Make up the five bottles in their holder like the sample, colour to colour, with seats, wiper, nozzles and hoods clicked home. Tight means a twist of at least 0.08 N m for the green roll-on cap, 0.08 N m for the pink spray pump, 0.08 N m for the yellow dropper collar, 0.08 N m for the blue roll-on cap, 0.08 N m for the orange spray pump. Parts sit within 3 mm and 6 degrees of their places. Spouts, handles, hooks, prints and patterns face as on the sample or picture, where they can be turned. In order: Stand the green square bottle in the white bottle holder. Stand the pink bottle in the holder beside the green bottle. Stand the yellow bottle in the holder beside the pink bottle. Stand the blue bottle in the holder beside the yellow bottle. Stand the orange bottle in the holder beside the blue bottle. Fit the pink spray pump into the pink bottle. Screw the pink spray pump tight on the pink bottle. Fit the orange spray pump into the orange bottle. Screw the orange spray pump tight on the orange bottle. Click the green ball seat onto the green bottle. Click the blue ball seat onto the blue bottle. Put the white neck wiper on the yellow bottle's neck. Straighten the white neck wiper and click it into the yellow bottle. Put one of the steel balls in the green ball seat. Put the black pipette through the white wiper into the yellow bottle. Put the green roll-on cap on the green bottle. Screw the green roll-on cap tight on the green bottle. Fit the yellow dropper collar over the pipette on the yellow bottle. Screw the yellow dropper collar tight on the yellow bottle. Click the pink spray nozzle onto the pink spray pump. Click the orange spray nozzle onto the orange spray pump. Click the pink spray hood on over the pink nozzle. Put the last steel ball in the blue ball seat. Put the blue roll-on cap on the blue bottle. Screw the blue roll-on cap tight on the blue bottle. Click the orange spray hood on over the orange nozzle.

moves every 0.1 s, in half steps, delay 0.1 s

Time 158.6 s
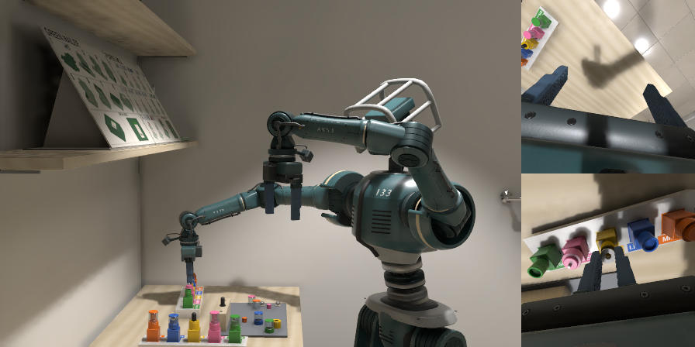C504 R440632778502600501498499600020e510557791 L515550610500600500547500412110e586507590

R492502499
R494502500500500504500
R497502501500500513500
R499502502499500521500
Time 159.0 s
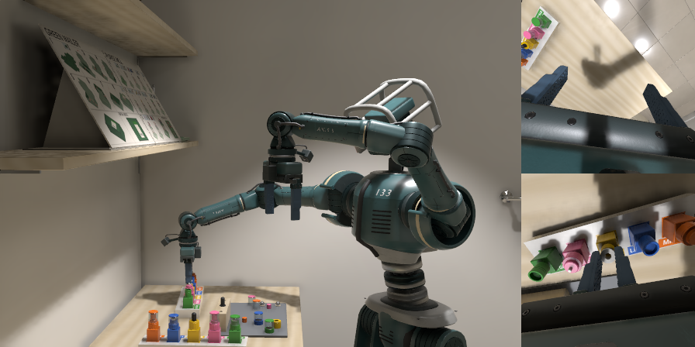C504 R438633778499600501498499600020e509557790 L515550610500600500547500412110e586507590

R502502501498500523500
R504502500499498521500
R505502498499498515500
R504502500499500508500
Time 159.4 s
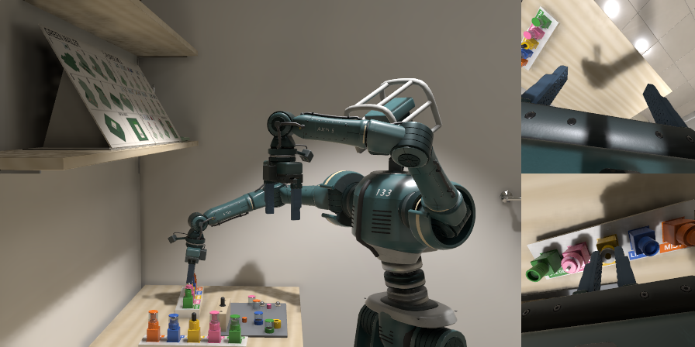C504 R439633778484599500497500600020e516556797 L515550610500600500547500412110e586507590

R502502501
R500502500
hold
hold
R500500500502500501511
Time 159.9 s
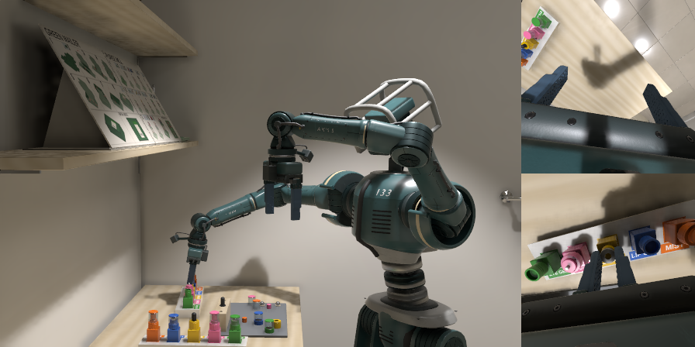C504 R439633778482598499497500600020e518556799 L515550610500600500547500412110e586507590

hold
hold
hold
hold
R500496500500500496500
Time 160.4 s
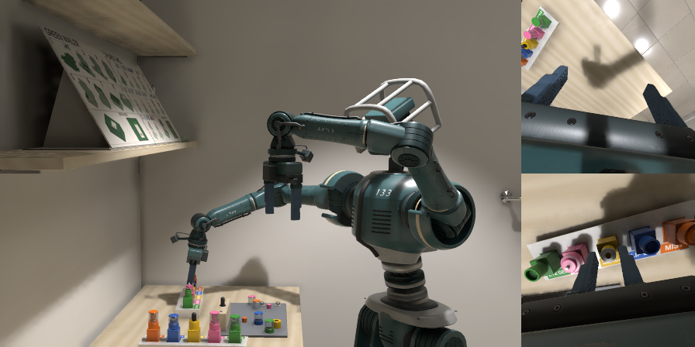C504 R439633778481598500497499600031e518556799 L515550610500600500547500412110e586507590

R500490500500500489500
R501486498499500485500
R501484498501500481500
R500486500501500481500
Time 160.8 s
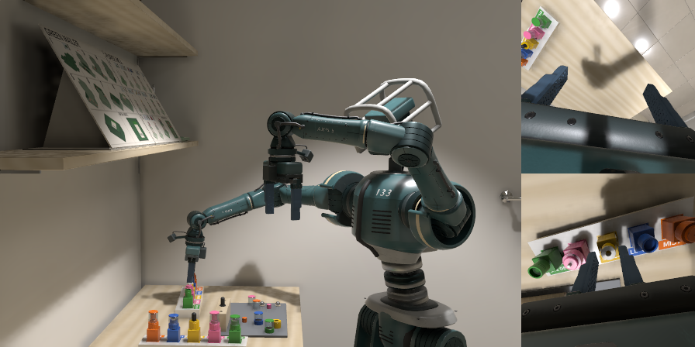C504 R439631778490599500497500600031e516556797 L515550610500600500547500412110e586507590

R500490500500500483500
hold
hold
hold
